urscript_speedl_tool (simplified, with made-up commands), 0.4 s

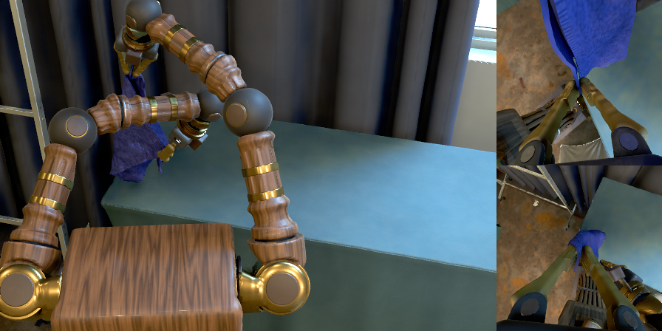R -255 917 1482, -24 87 44, 96 28 -5, 2. L -190 1117 1434, -52 82 24, 42 0 91, 2. Camera 2041, 0 63 78, 100 0 0

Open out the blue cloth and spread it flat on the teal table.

right: speedl(in_tool([0.002, 0.030, -0.009, 0.01, -0.07, -0.24]), a=5)
right: rq_move(255)
left: speedl(in_tool([0.019, -0.039, 0.011, -0.34, 0.01, 0.50]), a=5)
left: rq_move(255)
